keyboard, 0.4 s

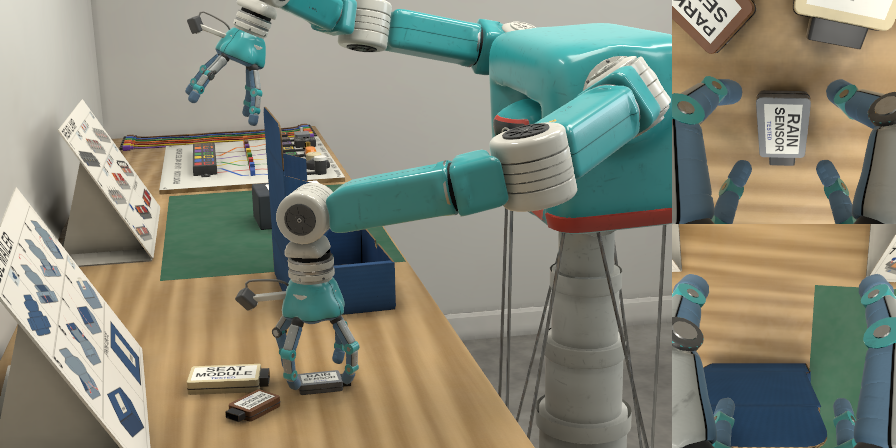R -202 248 1740, -41 91 -8, 50 30 81, 126, tips 0 -73 123, 73 0 123, 0 73 123, -72 0 123. L -49 544 1298, 0 100 0, -82 0 57, 83, tips 0 48 123, 48 0 123, 0 -48 123, -48 0 123. Base. Camera 1372, -1 26 97, 100 4 0

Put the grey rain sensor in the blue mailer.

L> d3 f10 s1 e1 x10 thumb 0 -5 0 index -6 0 0 middle 0 5 0 ring 5 0 0
